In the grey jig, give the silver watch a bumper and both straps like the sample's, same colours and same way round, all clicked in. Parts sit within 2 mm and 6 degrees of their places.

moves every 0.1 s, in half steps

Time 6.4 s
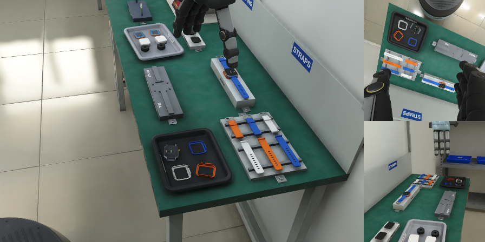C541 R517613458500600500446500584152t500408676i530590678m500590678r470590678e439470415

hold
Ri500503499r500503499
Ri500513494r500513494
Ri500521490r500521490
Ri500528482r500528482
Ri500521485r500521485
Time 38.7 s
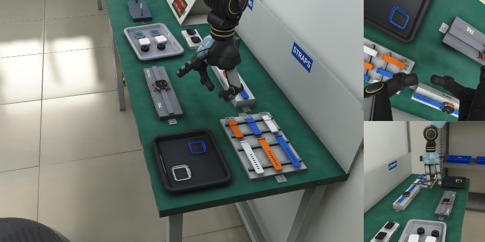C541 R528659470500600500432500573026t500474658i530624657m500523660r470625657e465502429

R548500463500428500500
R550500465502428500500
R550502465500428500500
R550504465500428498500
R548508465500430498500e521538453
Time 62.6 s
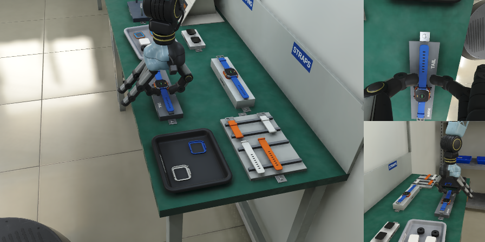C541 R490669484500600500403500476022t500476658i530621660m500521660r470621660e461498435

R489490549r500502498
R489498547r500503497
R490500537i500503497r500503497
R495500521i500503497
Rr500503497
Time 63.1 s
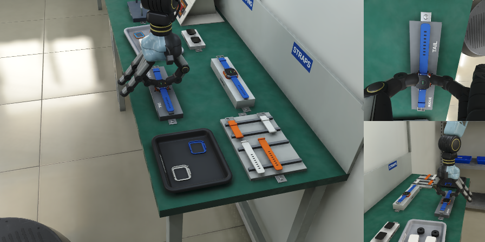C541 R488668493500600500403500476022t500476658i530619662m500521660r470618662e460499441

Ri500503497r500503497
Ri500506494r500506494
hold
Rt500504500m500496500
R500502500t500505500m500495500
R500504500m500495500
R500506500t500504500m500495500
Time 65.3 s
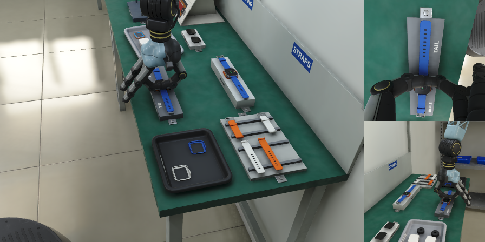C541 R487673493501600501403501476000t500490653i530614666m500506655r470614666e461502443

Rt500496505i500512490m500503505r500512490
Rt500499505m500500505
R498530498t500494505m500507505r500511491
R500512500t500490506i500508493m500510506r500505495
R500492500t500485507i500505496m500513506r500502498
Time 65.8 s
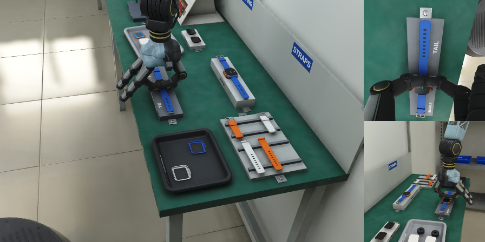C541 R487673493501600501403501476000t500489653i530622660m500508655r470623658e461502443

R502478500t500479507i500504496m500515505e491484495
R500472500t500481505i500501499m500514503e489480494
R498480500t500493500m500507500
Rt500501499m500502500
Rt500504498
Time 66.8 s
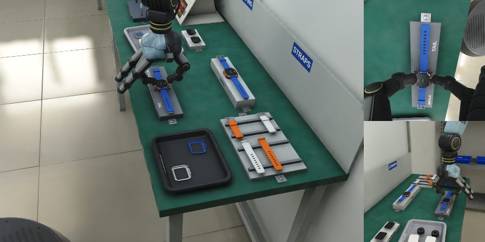C541 R488666493500600500403500476033t500471658i530625657m500527660r470625657e458497440

R494440497t500488506m500511506
R493422495t500488511m500512511
R487414492t500489515m500510515
R485420490t500489513m500511513
R485432490t500492508m500508507
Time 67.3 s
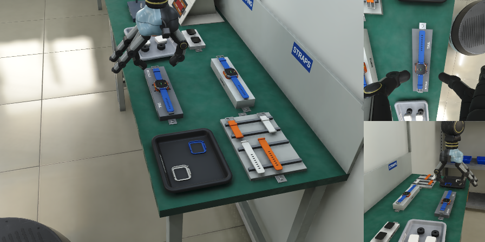C541 R485646491501600500403501476068t500454672i530625657m500545675r470625657e450483432

R489452492
R493468495
R496484499
Rt500499499
R500500500t500499500
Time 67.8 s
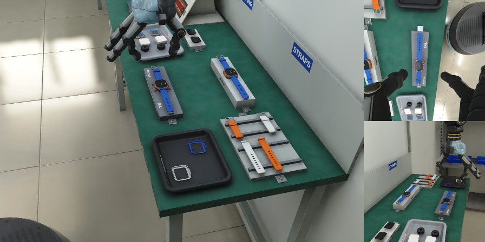C541 R483638490500600500403500476078t500448676i530625657m500550678r470625657e445478428

hold
hold
hold
hold
hold
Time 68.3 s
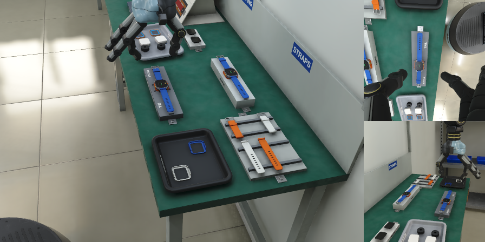C541 R483638490500600500403500476080t500447676i530625657m500550678r470625657e446478428

hold
hold
hold
hold
hold
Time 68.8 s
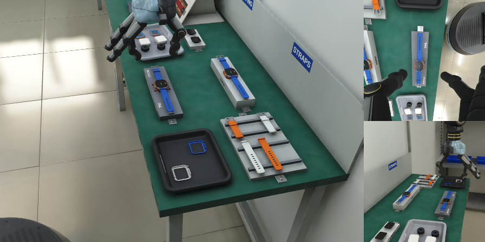C541 R483638490500600500403500476080t500447676i530625657m500550678r470625657e446478428

done
